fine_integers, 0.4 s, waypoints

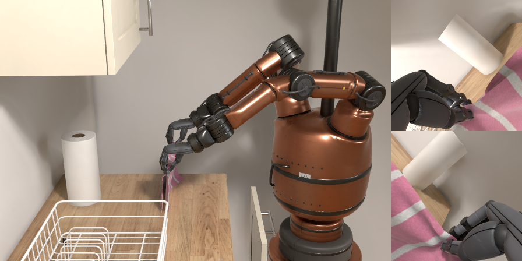R 554 -273 1045, 25 -24 -94, 68 -65 34, 0, tips 12 30 105, 16 41 105, 3 40 105, -11 38 102. L 721 -109 1053, 27 -25 -93, -68 63 -36, 0, tips 13 -31 106, 21 -42 106, 5 -41 107, -11 -38 102. Camera 1668 1024 1694, -65 -68 -33, -72 69 -1
55416,-27295,104521,25832,11120,1969,0,1207,3025,10493,1588,4083,10497,318,4035,10536,-1063,3846,10179,72063,-10908,105269,-11796,27031,-5084,0,1350,-3069,10571,2063,-4199,10550,511,-4150,10687,-1066,-3781,10202

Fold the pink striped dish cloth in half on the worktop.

55741,-27573,105341,25539,10985,2185,0,1452,5328,9523,1655,2894,9989,390,3456,10233,-1058,3868,10216,72348,-11155,105632,-11718,26840,-5539,0,1548,-5608,9497,1610,-2931,9957,407,-3175,10117,-1066,-3773,10202
